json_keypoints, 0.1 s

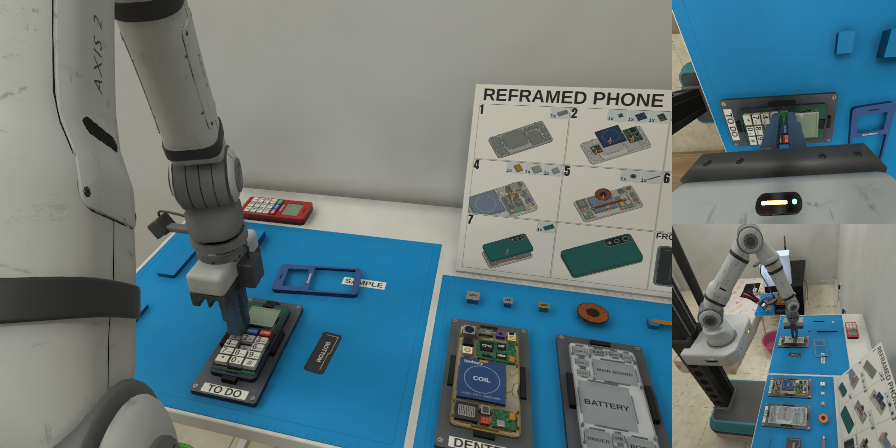R 439 135 38, -1 -1 -100, 100 3 -1, 11. Camera 0 -168 518, 80 27 -54, 29 -96 -6
{"arm": {"points": [440.1, 135.7, 157.8, 423.8, 134.3, 37.9, 454.4, 135.3, 37.7]}}

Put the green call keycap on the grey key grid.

{"arm": {"points": [440.1, 135.7, 157.9, 416.2, 134.1, 38.1, 462.0, 135.7, 37.7]}}
